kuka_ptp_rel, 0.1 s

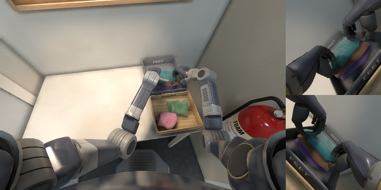R joints 34 30 -31 73 43 -56 -37, 615 -227 901, 20 10 -97, 87 43 23, 30, tips 15 24 124, 21 69 125, 4 69 125, -12 70 122, -27 72 109. L joints -49 36 27 64 -27 -48 15, 602 -92 904, 22 -6 -97, -95 23 -22, 31, tips 15 -24 124, 21 -70 126, 4 -70 125, -12 -70 122, -28 -71 109. Torso joints 661. Base. Head 0 58. Camera 102 -2 1507, 53 0 -85, 0 -100 0

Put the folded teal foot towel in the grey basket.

R: PTP_REL {A1 0.12, A2 0.09, A3 0.29, A4 1.39, A5 0.23, A6 -0.87, A7 0.66}
R: GRIP(30.5)
L: PTP_REL {A1 0.06, A2 0.27, A3 -0.14, A4 1.53, A5 0.54, A6 -1.64, A7 -0.91}
L: GRIP(31.2)
